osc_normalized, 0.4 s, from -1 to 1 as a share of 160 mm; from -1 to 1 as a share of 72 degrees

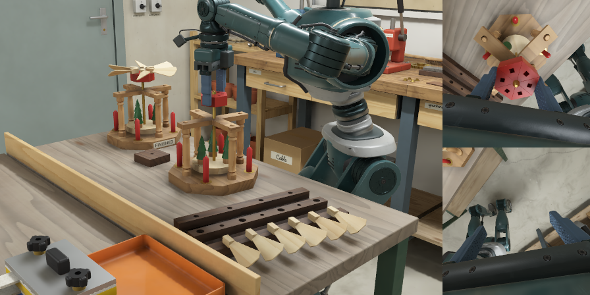R 304 -325 360, 0 0 -100, 0 -100 0, 110. L 413 257 209, 0 0 -100, -59 -81 0, 61. Base. Camera 607 1489 500, -16 -93 -32, -99 17 1

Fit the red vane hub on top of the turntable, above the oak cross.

[0.000, 0.000, 0.000, 0.000, 0.000, 0.000, -1.00, 0.000, 0.001, -0.051, 0.000, 0.000, 0.000, 0.06, 0.000, 0.000, 0.000]
